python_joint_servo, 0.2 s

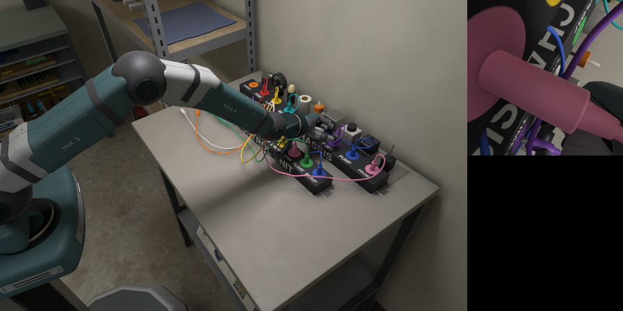R joints -4 60 75 -25 -79, 859 20 911, 74 -55 -39, 56 82 -8, 0, tips 15 35 107, 22 54 108, 6 46 62. Torso joints 624. Base. Camera 349 -540 1537, 23 69 -69, 92 -38 -8
arm.servo_j([-0.063, 1.054, 1.314, -0.430, -1.385])
arm.gripper.move(0.000)
arm.move_thumb(0.015, 0.035, 0.107)
arm.move_index(0.022, 0.054, 0.108)
arm.move_middle(0.006, 0.046, 0.062)
torso.move(0.624)
base.move(0.000, 0.000, 0.000)

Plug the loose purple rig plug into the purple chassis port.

arm.servo_j([-0.065, 1.052, 1.323, -0.437, -1.384])
arm.move_thumb(0.019, 0.050, 0.099)
arm.move_index(0.021, 0.041, 0.099)
arm.move_middle(0.006, 0.045, 0.062)
